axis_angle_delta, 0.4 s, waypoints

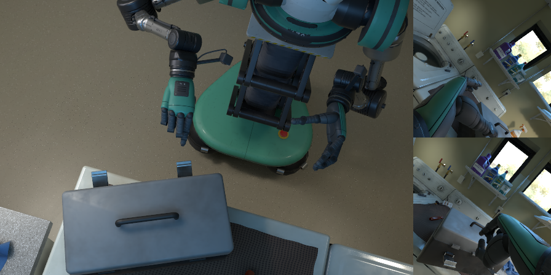R 543 -224 258, 53 11 -84, 82 17 54, 5, tips 19 39 106, 16 70 129, 5 47 96, -10 38 81, -21 36 67. L 492 67 301, 66 -75 6, -75 -66 0, 96, tips 15 12 123, 21 -106 124, 4 -106 125, -13 -107 122, -28 -104 102. Camera 974 -149 1432, -35 -1 -94, -26 96 8

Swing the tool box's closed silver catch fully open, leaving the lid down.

right position: 0.0 0.0 0.0; gripper: 9.6; thumb: -0.4 -5.1 1.7; index: 0.5 3.6 -0.5; middle: -0.1 5.9 2.9; ring: -0.2 6.4 4.2; little: -0.6 6.3 3.8
left position: 0.0 0.0 0.0
